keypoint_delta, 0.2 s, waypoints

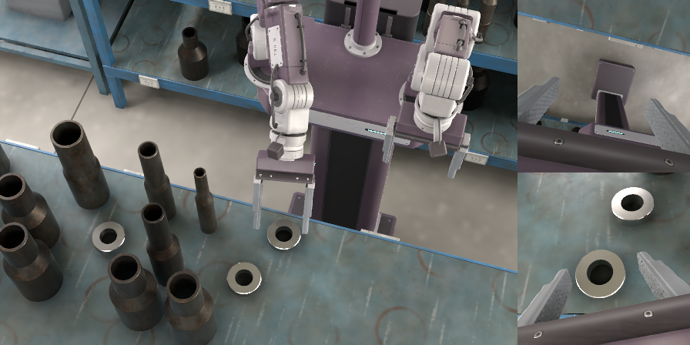R 12 1433 715, -8 73 -68, -99 -1 11, 85. L 269 1275 762, 0 100 0, -96 0 29, 110. Camera 2869, -2 86 50, 100 2 0

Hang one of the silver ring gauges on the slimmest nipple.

R505516494501500501501501500 L500500500
